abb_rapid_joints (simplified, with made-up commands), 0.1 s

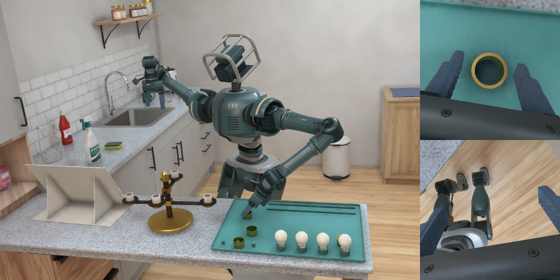R joints 154 55 -115 108 -48 107 -129, 330 -261 437, 0 0 -100, 0 -100 0, 110. L joints 74 92 -109 119 -67 34 -66, 325 299 42, 21 -58 -79, -93 -36 1, 62. Torso joints 424. Base. Camera 1530 1430 920, -64 -70 -32, -72 69 -9
T_ROB_R: MoveAbsJ [153.9,55.0,-115.0,107.8,-48.1,107.5,-128.6], v10, fine, tool0;
T_ROB_R: g_MoveTo 110.0;
T_ROB_L: MoveAbsJ [73.8,92.0,-109.4,119.4,-67.5,34.4,-66.2], v10, fine, tool0;
T_ROB_L: g_MoveTo 61.5;
Set_torso [424.3];
Set_base [0.0,0.0,0.0];

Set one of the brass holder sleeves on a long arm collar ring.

T_ROB_L: MoveAbsJ [71.9,90.3,-110.7,117.8,-67.1,31.4,-67.8], v150, fine, tool0;
Set_base [0.1,0.0,0.0];
